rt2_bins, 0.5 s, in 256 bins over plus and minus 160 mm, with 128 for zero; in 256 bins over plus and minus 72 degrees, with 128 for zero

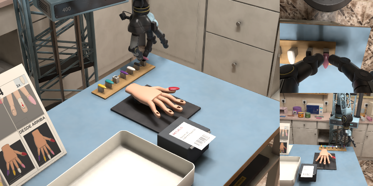R 434 130 879, -1 2 -100, -29 96 2, 7, tips 0 -17 175, 30 108 169, 0 14 178, -30 108 170. Camera 1779 -735 1751, -71 45 -55, 54 84 -2

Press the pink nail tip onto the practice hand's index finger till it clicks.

0 128 128 122 128 128 128 255 128 128 128 128 128 128 128 128 128 128 128 128
